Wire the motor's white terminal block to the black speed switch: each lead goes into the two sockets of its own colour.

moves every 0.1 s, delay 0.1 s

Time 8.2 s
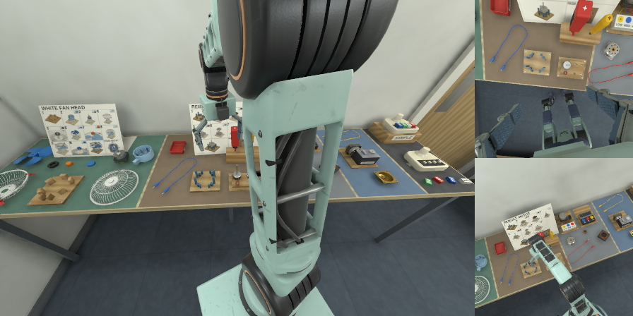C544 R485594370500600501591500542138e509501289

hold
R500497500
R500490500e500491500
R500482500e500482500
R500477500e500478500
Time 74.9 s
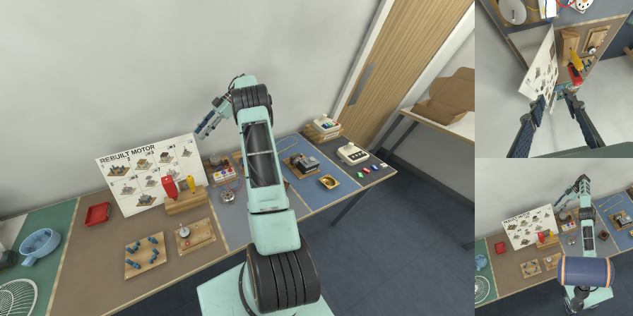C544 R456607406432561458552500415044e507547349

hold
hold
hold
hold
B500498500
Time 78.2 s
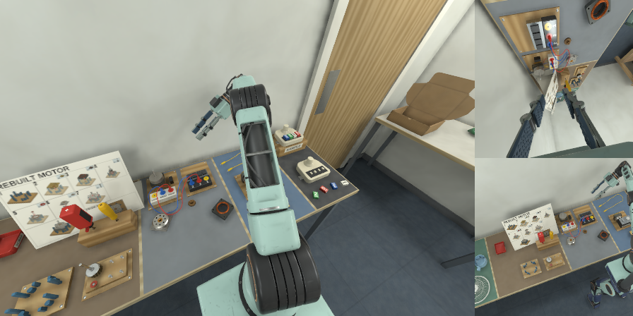C544 R455607406432560459552500415044e508547350

B499466499
B499467500
B500468500
B500471500
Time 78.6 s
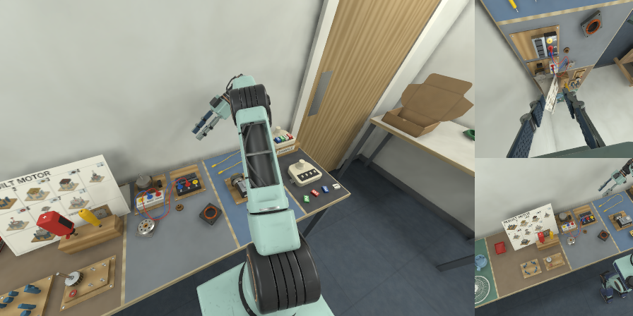C544 R455607406432560459552500415044e508547350

B500474500
B500476500
B500477500
B500479500
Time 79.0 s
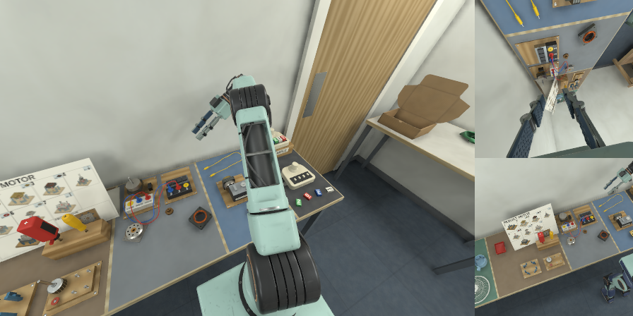C544 R455607406432560459552500415044e508547349

B500482500
B500485500
B500488500
B500490500
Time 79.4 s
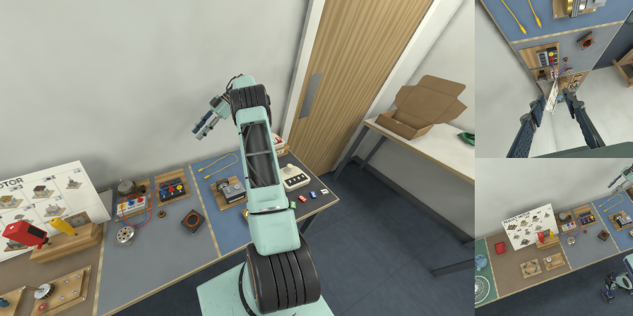C544 R455607406432560459552500415044e507547349

B500493500
B500495500
hold
hold
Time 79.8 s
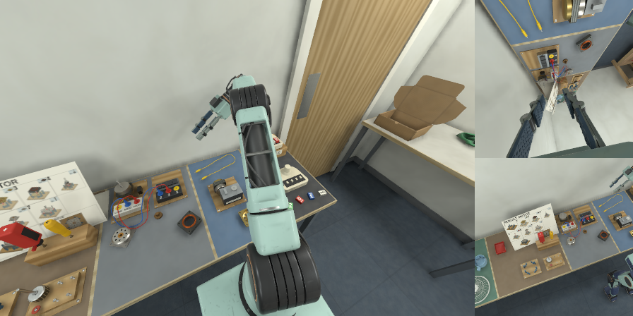C544 R455607406432560459552500415044e507547349

hold
R500507500
R500517500
R500532499
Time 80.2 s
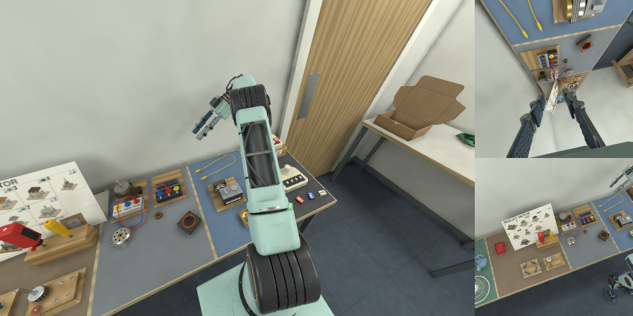C544 R455609406432560459552500415044e507548350

R500544499499500501500
R501553499
R501559499499500501500
R501560499499500502500
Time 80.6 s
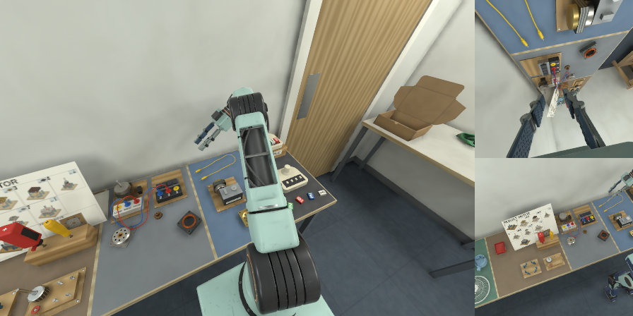C544 R455629405431559458552500415044e506558354

R500561500
R500559500500500501500
R500558500500500501500
R501551500
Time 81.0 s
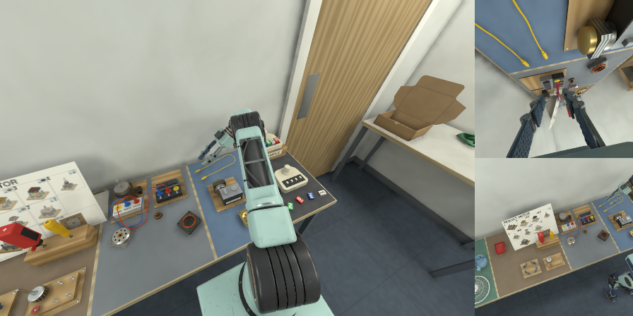C544 R455655405430557456553500415044e507577359

R501542500
R500529500
R499516501500500500500
R500507501
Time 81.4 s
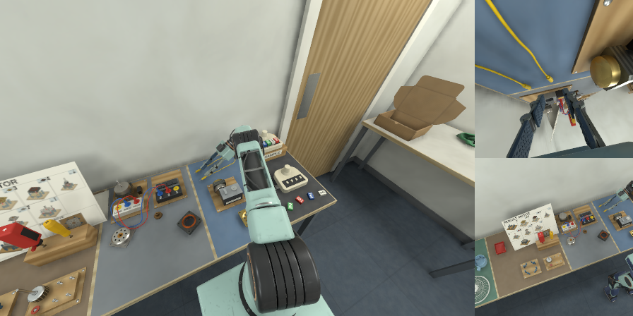C544 R455671405430556456553500415044e508590359

R500502500
hold
hold
R499506499501501499485
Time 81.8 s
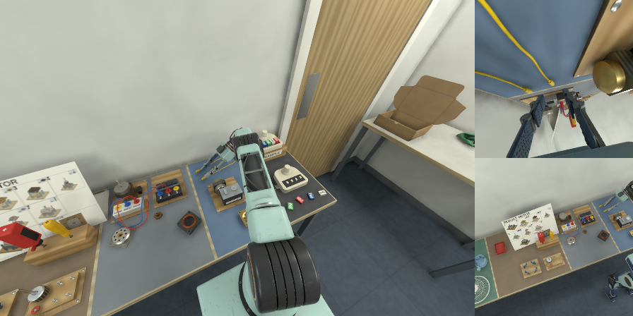C544 R455672405430556456553500415044e508590359

R498512499502500497500
R496516498502500497500
R496518498502500498500
R498515498
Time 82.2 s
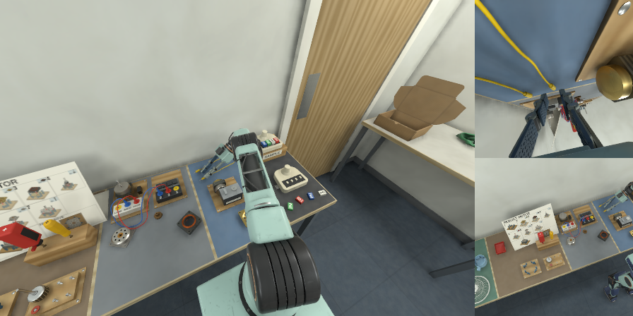C544 R454677405431559458553500415029e506591359

R498508499
R499503500500500499500
hold
hold
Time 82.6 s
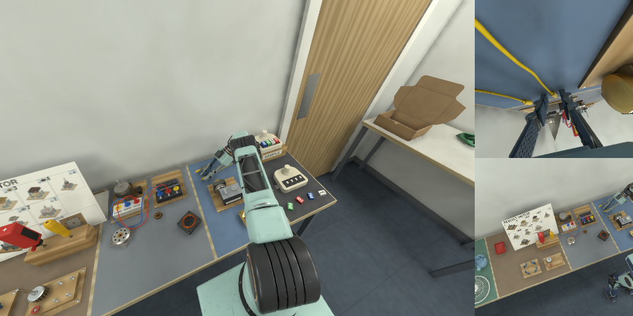C544 R453680404432560458553500415029e505592359

R500502500500500500470
hold
hold
hold
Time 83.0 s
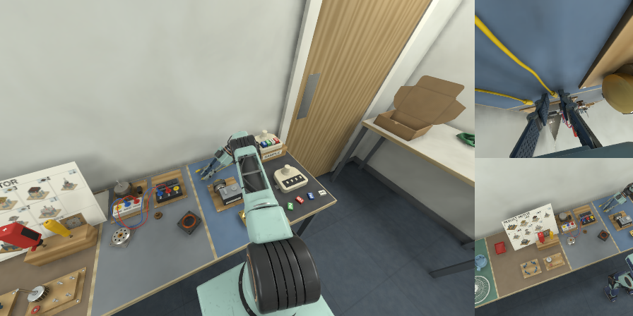C544 R453680405432560458553501415014e506593359

R500501499
hold
hold
hold
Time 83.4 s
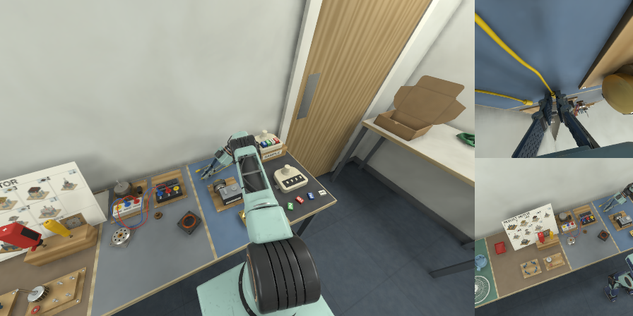C544 R453681404432560458553500415010e505592359

R500496499
R500489499500500499500
R497476498502500496500
R495467496506499491500
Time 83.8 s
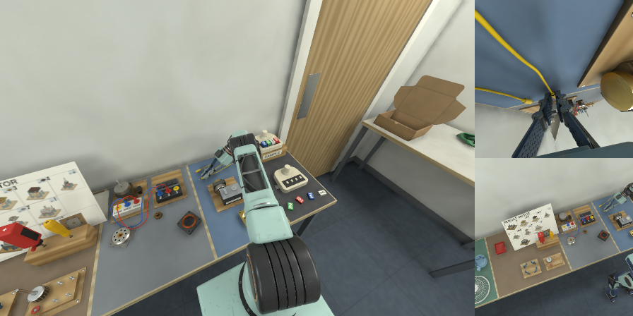C544 R453677404432561459552500415010e504585359

R491461491510498482500
R487459486514498476500
R483460483517497472500
R480463481518497469500
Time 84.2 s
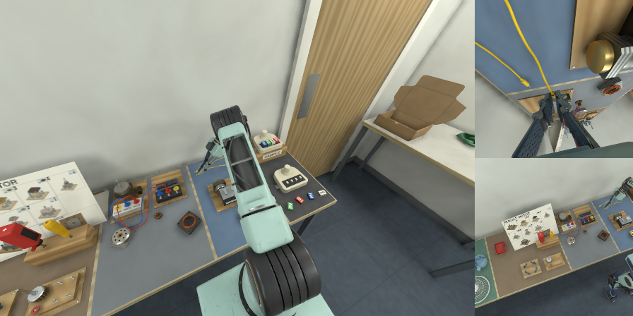C544 R449661400452583471554501416010e485551344

R474469480519498468500
R470477478520498468500
R465486477520498468500
R462494477520498469500
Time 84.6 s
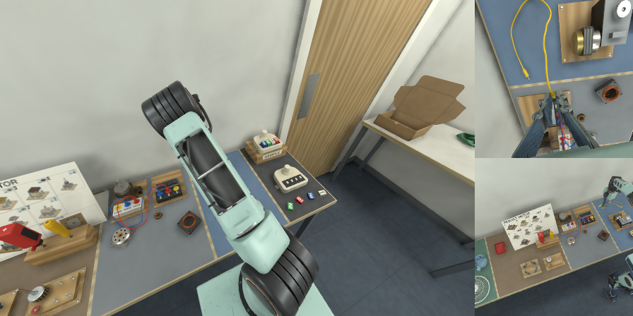C544 R438649390495600497556500417010e459538315

R459500476520498470500e437540433
R460503477520498472500e441559434
R466510480517498477500e453569446
R473518483514498482500e467569461
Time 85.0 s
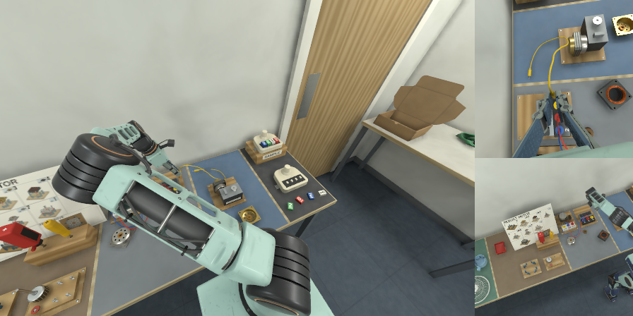C544 R421648380535590525558500419010e436560288

R484526490509499488500e481559479
R492529495504499494500e490545490
R497525499501499498500e495531496
R499516500e498517498
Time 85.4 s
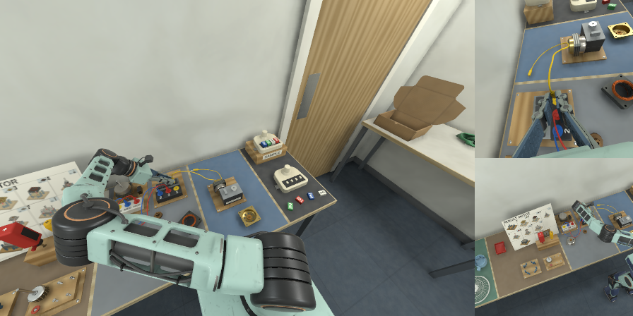C544 R415659375548580535559500420010e431580282

R500508500
hold
hold
hold
